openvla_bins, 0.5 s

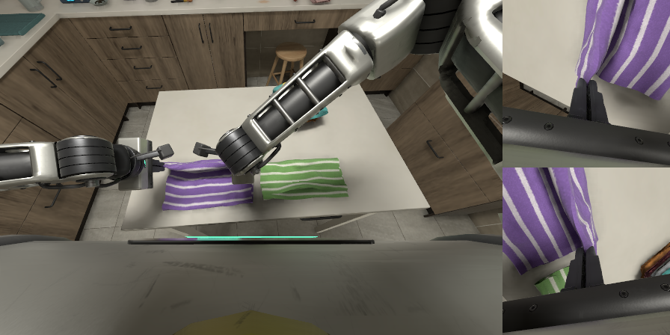R -23 -15 474, -2 5 100, -5 -100 5, 2. L -257 -2 468, -2 5 100, 5 100 -5, 2. Base. Head 0 62. Camera 1333, 0 -47 -88

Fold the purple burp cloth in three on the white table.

129 138 129 136 128 128 0 129 134 129 135 128 128 6 128 128 128 128 128
